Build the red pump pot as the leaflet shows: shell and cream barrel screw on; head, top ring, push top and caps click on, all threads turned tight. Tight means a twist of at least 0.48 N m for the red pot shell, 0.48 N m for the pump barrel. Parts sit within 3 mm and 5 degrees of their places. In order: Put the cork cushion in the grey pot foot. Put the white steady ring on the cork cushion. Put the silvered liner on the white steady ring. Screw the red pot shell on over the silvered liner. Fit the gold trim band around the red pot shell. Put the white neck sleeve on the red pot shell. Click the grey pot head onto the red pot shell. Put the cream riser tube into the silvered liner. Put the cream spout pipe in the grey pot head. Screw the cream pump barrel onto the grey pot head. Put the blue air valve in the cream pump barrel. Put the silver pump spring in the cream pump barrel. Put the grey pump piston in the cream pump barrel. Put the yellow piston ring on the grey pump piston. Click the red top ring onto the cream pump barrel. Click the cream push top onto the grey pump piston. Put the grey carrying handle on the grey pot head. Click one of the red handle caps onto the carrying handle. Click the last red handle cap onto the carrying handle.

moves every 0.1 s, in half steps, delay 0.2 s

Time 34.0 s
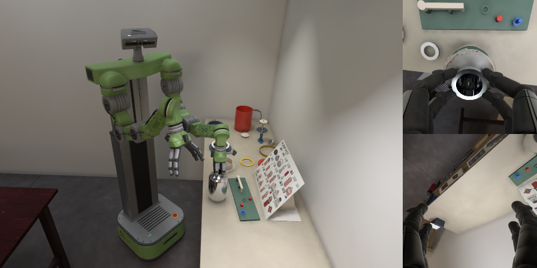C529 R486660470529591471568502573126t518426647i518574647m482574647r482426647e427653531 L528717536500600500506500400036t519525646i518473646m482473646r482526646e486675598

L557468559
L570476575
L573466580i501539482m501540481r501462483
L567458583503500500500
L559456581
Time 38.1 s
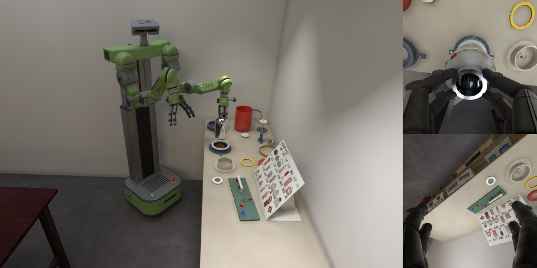C529 R476660577529591471568502573126t518426647i518574647m482574647r482426647e417653637 L544699674500600501506501400036t519525646i518473646m482473646r482526646e485660718

Li502539481m502540480r502463483
Li502539482m502540481r502463483
Li502539482m502540481r502463483
Li502539481m502540480r502463483
Li502539481m502540480r502463483
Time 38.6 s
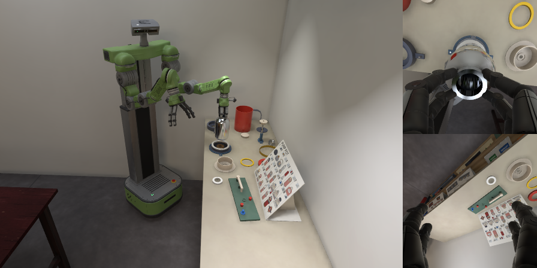C529 R476660577529591471568502573126t518426647i518574647m482574647r482426647e416653637 L544699674500600501506501400036t519525646i518473646m482473646r482526646e485660718

Li502539481m502540480r502463483
Li502539481m502540480r502463483
L496512502i502539481m502540480r502463483
L494534500i502539481m502540480r502463483e497520500
L494546500i502539481m502540480r502463483e496524502
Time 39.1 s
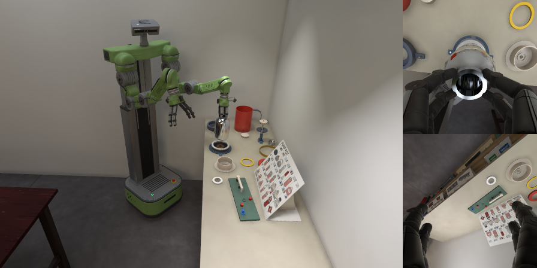C529 R476660577529591471568502573126t518426647i518574647m482574647r482426647e416653637 L544700673500600501506501400036t519525646i518473646m482473646r482526646e485661718

L496542499i502539481m502540480r502463483
L499526499i502539481m502540480r503463483
Li502539481m502540480r503463483
L499496501499502499500i502539481m502540481r503463483
Li503539481m503540481r503463483
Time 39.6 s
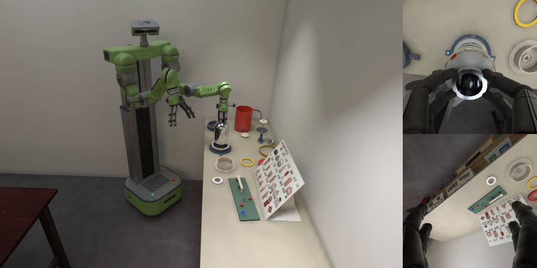C529 R476660577529591471568502573126t518426647i518574647m482574647r482426647e417653637 L544710673500600501506501400036t519525646i518473646m482473646r482526646e484666718

Li503539481m503540480r503463483
L496504502499500501500i503539481m503540481r503463483
L497516503497500503500i503539481m503540481r503463483
L497522503i503539481m503540480r503463483
L497520503i503539481m503540480r503463483
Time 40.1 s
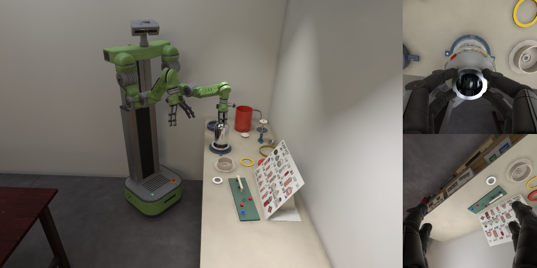C529 R476660577529591471568502573126t518426647i518574647m482574647r482426647e417653637 L543711673500600500505500400036t519525646i518473646m482473646r482526646e484667719

L497516503i503539481m503540480r503463483
L497514503i503539481m503540480r503463483
L499512501i503539481m503540481r503463483
L497512500i503539481m503540480r503463483
Li503539481m503540480r503463483
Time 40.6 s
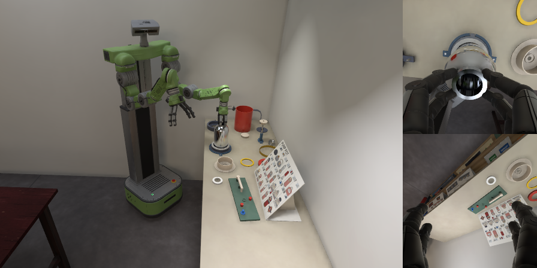C529 R476660577529591471568502573126t518426647i518574647m482574647r482426647e417653637 L543716673499600500505500400036t519525646i518473646m482473646r482526646e484671719

Li503539481m503540481r503463483
Li503539481m503540481r503463483
Li503539481m503540481r503463483
L497500503t499477491i502534485m502535485r503467487
Lt500490497i501515496m501516496r501486496
Lt500501500i500500501m500500501r500500501
Lt500501500i500499500m500499500r500501500
Lt500501500i500498500m500498500r500501500
Lt500501499i500498499m500498499r500501499
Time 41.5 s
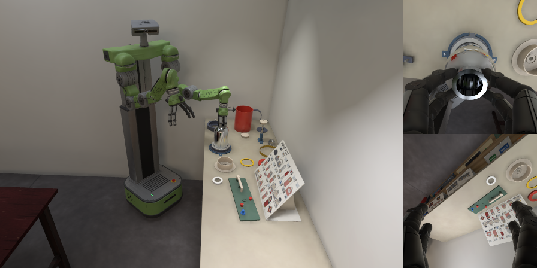C529 R476660577529591471568502573126t518426647i518574647m482574647r482426647e417653637 L543718673499600500505500400040t519528647i518471647m482471647r482529647e484671719

L499500501t500504500i500496500m500496500r500504500
Lt499507500i500493500m500494500r500507500
Lt499508500i500495500m500495500r500507500
Lt499506500i500498500m500498500r500504500
Lt500501500r500501500
Lr500499500
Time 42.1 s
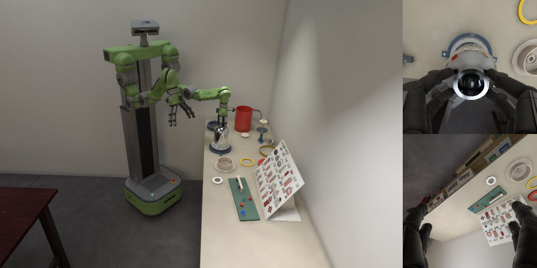C529 R476660577529591471568502573126t518426647i518574647m482574647r482426647e417653637 L543718673499600500505500400054t518535646i518465646m482465647r482535646e484672719

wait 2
L499478501
L500456503500498500500t500503500i500496500m500497500r500503500
L509442511500494500500t500509500i500491500m500491500r500509500
L519446524500486500500t500514500i500485500m500486500r500514500
L539468546500472500500t500517500i500482500m500482500r500518500
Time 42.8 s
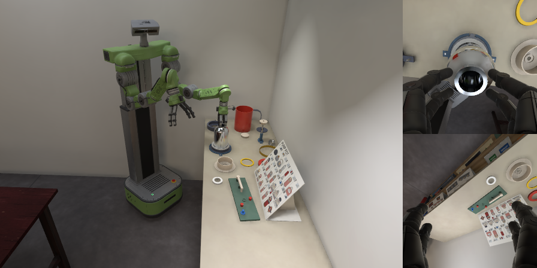C529 R476660577529591471568502573126t518426647i518574647m482574647r482426647e417653637 L544712673499600499506500400056t518537646i518464646m482464647r482536646e485667719

L561492566500458500500t500518500i500481500m500481500r500519500
L574508579501450501500t500517500i500481500m500481500r500519500
L577510581500448500500t500515501i500481500m500481500r500519500
L576512583500446500500t500516499i500482498m500482498r500518498
L573510583501448499500t500518494i500482494m500482494r500518494
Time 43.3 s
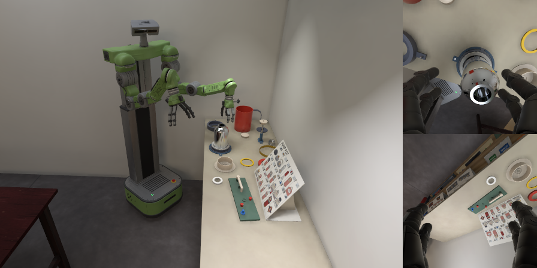C529 R476660577529591471568502573126t518426647i518574647m482574647r482426647e417653637 L558708688499600500538500407108t518562647i518438647m482438647r482562647e494665724

L572508584501448499500t500516493i500485493m500485493r500514493
L567506586500448497500t500512493i500490494m500490494
L565506589500448497500
L563504593501450499500t500502499
L558502596501450499500
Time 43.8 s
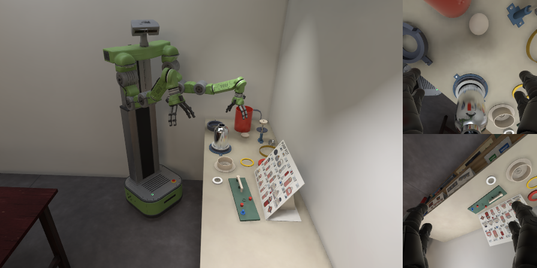C529 R476660577529591471568502573126t518426647i518574647m482574647r482426647e417653637 L577711709499600499576500435126t518585640i518415640m482416640r482584640e507665732

L552500599503450497500r500501500
L544500602501452496500t500499500
L539498604500454497500
L535498602501454499500
L532496594501458499500
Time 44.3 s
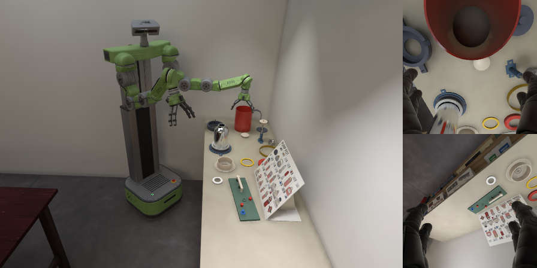C529 R476660577529591471568502573126t518426647i518574647m482574647r482426647e417653637 L592712735499600499597501475126t518586639i518414639m482414639r482586639e517661744

L523498574501466499500
L514496552501478499500
L503496525501488499500
hold
L496498499
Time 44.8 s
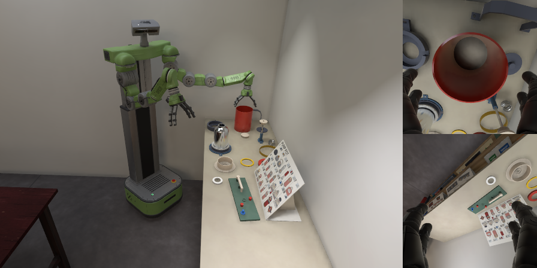C529 R476660577529591471568502573126t518426647i518574647m482574647r482426647e417653637 L599712755499600500600501505126t518586639i518414639m482414639r482586639e523656752

hold
hold
hold
hold
L493496499
hold
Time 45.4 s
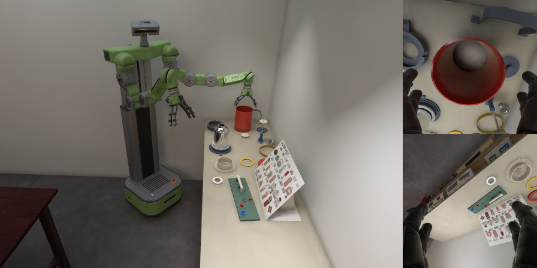C529 R476660577529591471568502573126t518426647i518574647m482574647r482426647e417653637 L600712755499600500600501506126t518586639i518414639m482414639r482586639e523656752

hold
hold
L494510497
L493524496500500497500
L491532497
L494532500501500499500
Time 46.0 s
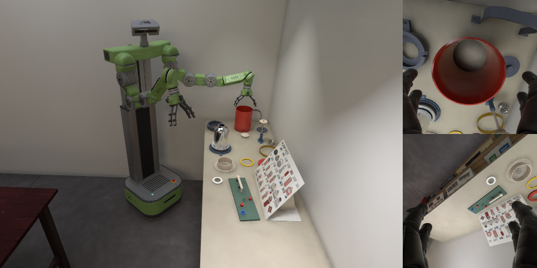C529 R476660577529591471568502573126t518426647i518574647m482574647r482426647e417653637 L599713754499600500600501506126t518586639i518414639m482414639r482586639e522659752

L497530500
L496526499
L496512499
hold
hold
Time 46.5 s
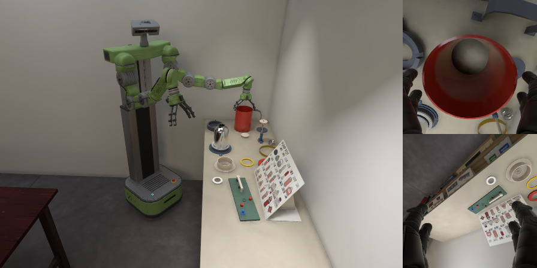C529 R476660577529591471568502573126t518426647i518574647m482574647r482426647e417653637 L599721754500600500600500506126t518586639i518414639m482414639r482586640e521663752

Lt500498502i500502502m500502502r500495503
Lt500496503i500504503m500505503r500493504
Lt500495503m500505503
Lt500495503i500506503m500506503r500494503
Lt500496502i500505503m500504503r500495503
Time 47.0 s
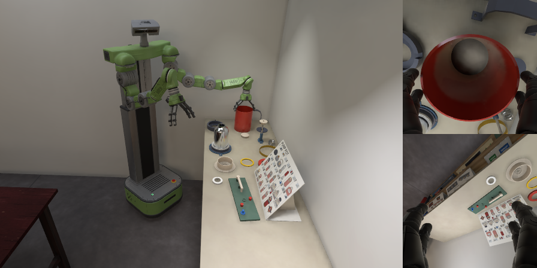C529 R476660577529591471568502573126t518426647i518574647m482574647r482426647e417653637 L599722754500600500600500506126t518582642i518417641m482418642r482581643e521663752

Lt500497502i500505503m500504503r500501500
L496498502t500497502i500499500m500504503r500501500
Lt500502499i500501500m500502501r500498501
Lt500489504i500520507m500521507r500476508
Lt500474507i500543509m500543508r500454509
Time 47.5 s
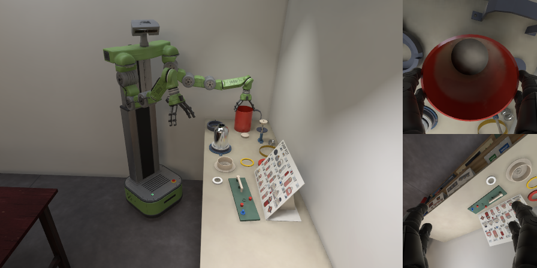C529 R476660577529591471568502573126t518426647i518574647m482574647r482426647e417653637 L599721754500600500600500506126t518580643i518420643m482421644r482580643e521663752

Lt500462507i500559506m500561505r500437505
Lt500463506i500558505
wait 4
R497490500e501492499 L497492500e501488499
R497476500e501476499 L497478500e501474499
R496460502e503462497 L497458500e501460499
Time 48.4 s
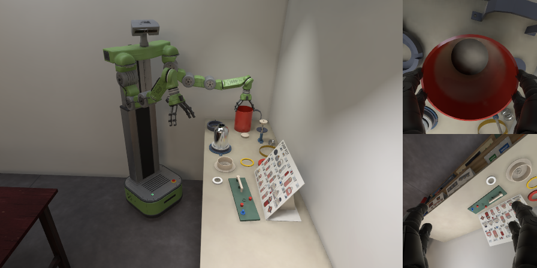C529 R476660577529591471568502573126t518426647i518574647m482574647r482426647e417653637 L599721754500600500600500505126t519576644i518424644m482424645r482576645e521662752

R494448500e503452497 L494442500e501452499
R493444499e504448496 L493436499e501448499
R494448500e503450497 L493442499e503448500
R494454500e504454498 L494448500e504448498
R497456500e504456498 L497452500e503448500
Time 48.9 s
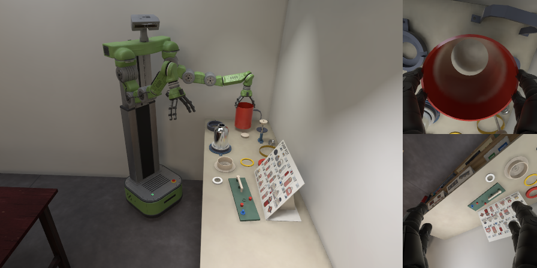C529 R476648577529591471568502573126t518426647i518574647m482574647r482426647e417641637 L599710754500600500600500506126t519576644i518423644m482424645r482576645e521651752

R497456500e504456498 L497452500e503450500
R496454502e503454500 L497450500e503452500
R496456502e501458499 L494452500e501454499
R494468500e501468499 L494464500e501458499
R494484500e501482499 L494480500e501472499
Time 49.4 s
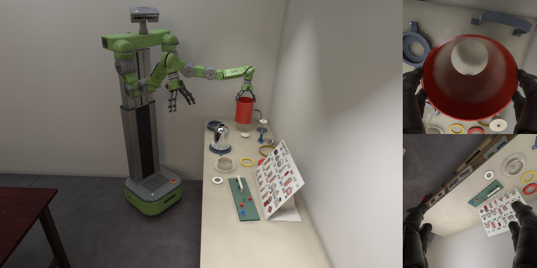C529 R476636577529591471568502573126t518426647i518574647m482574647r482426647e417629637 L599698754500600500600500506126t519576644i518423644m482424645r482576645e521639752

hold
Lt498463506i501557505m501558504r501440504
hold
hold
L488480483500494500500
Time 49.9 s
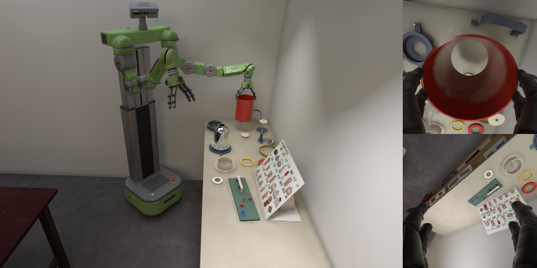C529 R476634577529591471568502573126t518426647i518574647m482574647r482426647e416627637 L599695754500600500600500506126t519576644i518423644m482424645r482576645e521636752

L478466465500486500500i501557505m501557504r501440504
L467452441500476500500i501557505m501557504r501440504
L460444426500470500500i501557505m501557504r501440504
L458436416500466500500i501557505m501558504r501440504
R496498499 L457436415500464500500i501557505m501557504r501440504
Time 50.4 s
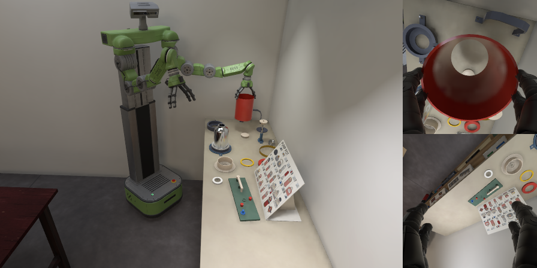C529 R476634577529591471568502573126t518426647i518574647m482574647r482426647e416627637 L595689746500600500598500518126t519576644i518423644m482424645r482576645e517638746

L458436416499464501500i501557505m501557504r501440504
L458436416499464501500i501557505m501557504r501440504
L458436416499464501500i501557505m501557505r501440504
L455438413499464501500i502557505m502557505r502440504
L452440414500464503500i502557505m502557505r502440504
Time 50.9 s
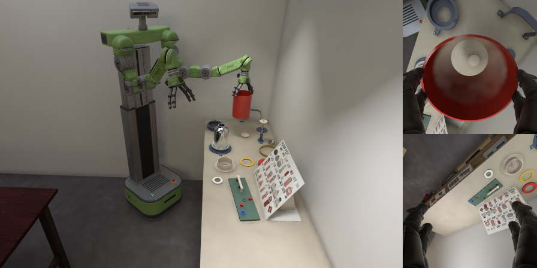C529 R476633577529591471568502573126t518426647i518574647m482574647r482426647e416627637 L585673724501600500588499548126t519576644i518423644m482424645r482576645e511635736

L448444412500462503500i502557505m502557505r502440504
L443452412500460500500i502557505m502557505r502440504
L437460413500460500500i502557505m502557505r502440504
L431472415499458501500i502557505m502557505r502440504
Re503502497 L427484417499456501500i502557505m502557505r502440504e458476466
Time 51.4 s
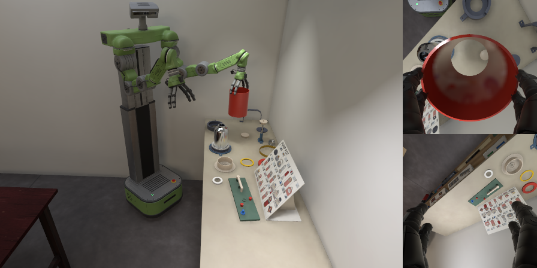C529 R476634577529591471568502573126t518426647i518574647m482574647r482426647e416627637 L572660702501600500566499575126t519576644i518423644m482424645r482576645e503625726

L423502421500454503500i502557505m502557505r502440504e458494469
L420514424500456503500i502557505m502557505r502440504e458510469
L422528431499458501500i502557505m502557505r502440504e457522476
L429530441499462501500i502557505m502557505r502440504e460522481
L444528458499470501500i502557505m502557505r502440504e470520488
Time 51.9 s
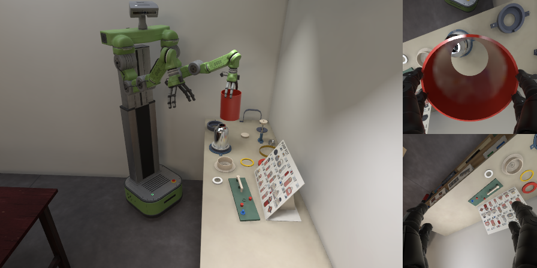C529 R476634577529591471568502573126t518426647i518574647m482574647r482426647e417627637 L554660681501600501531499595126t519576644i518423644m482424645r482576645e490626719

L461520474499480501500i502557505m502557505r502440504e481514491
L480510489500490500500i502557505m502557505r502440504
L493502499i502557505m502557505r502440504
Li502557505m502557505r502440504
Li502557505m502557505r502440504
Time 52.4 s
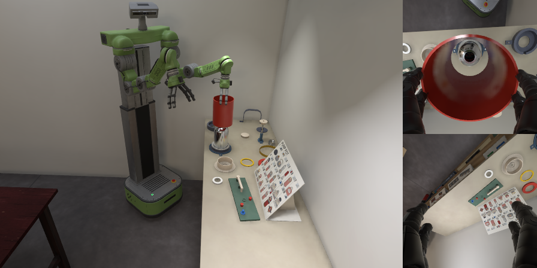C529 R476634577529591471568502573126t518426647i518574647m482574647r482426647e417627637 L543666673501600501512499599126t519576644i518423644m482424645r482576645e485629718

Li502557505m502557505r502440504
Li502557505m502557505r502440504
Li502557505m502557505r502440504
Li502557505m502557505r502440504
Li502557505m502557505r502440504
Lt498462506i502557505m502557505r502440504
Li502557505m502557505r502440504
Li502556505m502557505r502440504
L497506503500500503500i503556505m503557505r502440504
L499520501i503556505m503557505r503440504
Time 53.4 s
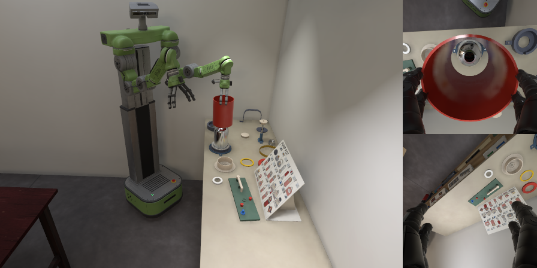C529 R476634577529591471568502573126t518426647i518574647m482574647r482426647e417627637 L543666673500600500512499599126t519576644i518423644m482424645r482576645e485629718

L499540501500500503500i503556505m503557505r503440504e503516500
L499560501500500503500i503556505m503557505r503440504
L497576503i503556505m503557505r503440504
L497584503i503556505m503557505r503440504
L497586503i503556505m503557505r503440504
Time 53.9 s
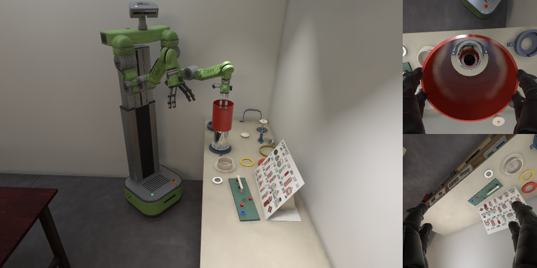C529 R476633577529591471568502573126t518426647i518574647m482574647r482426647e417627637 L543679673497600501512499599126t519576644i518423644m482424645r482576645e486636718

L496586502i503556505m503557505r503440504
L496586502i503556505m503557505r503440504
L496584502t497462506i503556505m503557505r503440504
L497578503i503556505m503557505r503439504
L497564503i503556505m503557505r503440504
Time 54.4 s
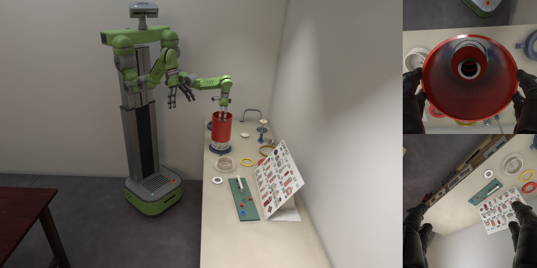C529 R476633577529591471568502573126t518426647i518574647m482574647r482426647e417627637 L543702673497600501512499599126t519576644i518423644m482424645r482576645e484651719

L499546501i503556505m503557505r503440504
L499528501i503556505m503557505r503440504
L499518501i503556505m503557505r503440504
L497516503500500497500i503556505m503557505r503440504
L497516500498500496500i503556505m503557505r503440504
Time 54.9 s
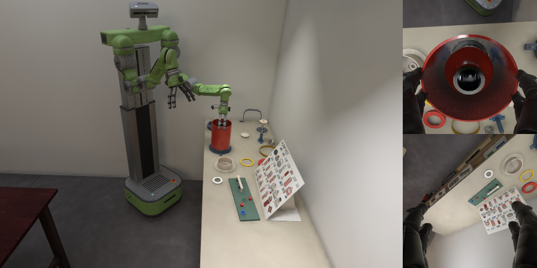C529 R476633577529591471568502573126t518426647i518574647m482574647r482426647e417627637 L543715673497600501512499599126t519576644i518423644m482424645r482576645e483657720

L496516502i503556505m503557505r503440504
L497510503i503556505m503557505r503440504
L496504502499500499500i503556505m503556505r503440504
Li503556505m503556505r503440504
Li503556505m503556505r503440504
